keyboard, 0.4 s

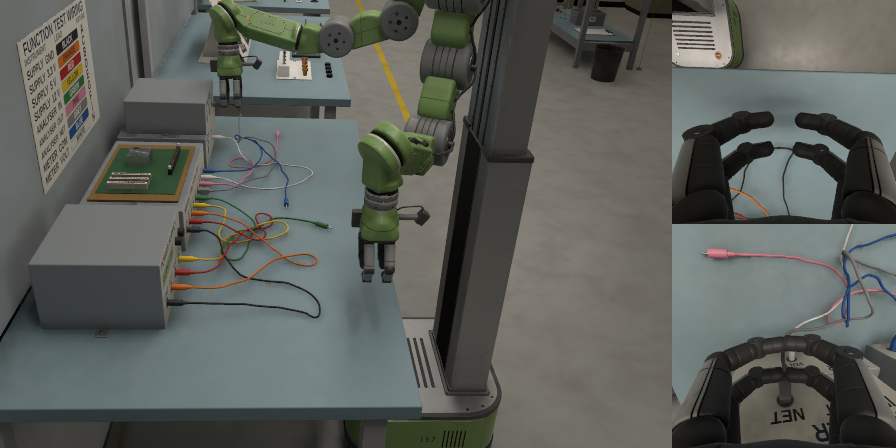R -263 664 1832, 5 99 -12, 5 -12 -99, 0, tips 18 -4 131, 18 5 132, -18 7 128, -18 -8 128. L 104 695 1053, 0 100 0, 6 0 -100, 20, tips 18 18 131, 18 -18 130, -18 -19 130, -18 18 131. Base. Camera 781, 2 49 87, 100 -5 0

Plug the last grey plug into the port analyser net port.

R> a10 r4 s2 index 0 0 1 middle 0 0 2 ring 0 0 2 L> d1
